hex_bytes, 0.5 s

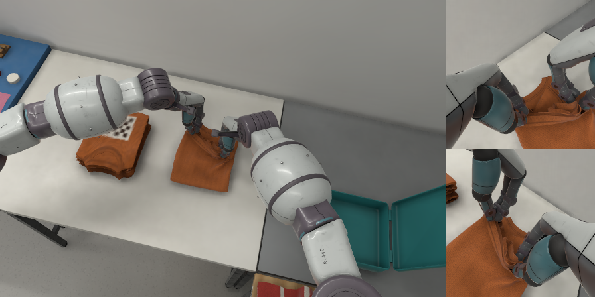R 69 921 493, -19 96 -22, -3 22 98, 3, tips 22 46 153, 29 69 154, 6 70 154. L -30 907 560, 9 96 -26, -45 -20 -87, 0, tips 21 -51 153, 30 -64 154, 6 -66 154. Base. Camera 986, 6 88 47, 100 -7 0

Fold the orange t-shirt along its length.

7D886788C82180C803FFF8008008008008008008008008007A07698DF7CC8057FDFEE800800800800800800800800800800800800
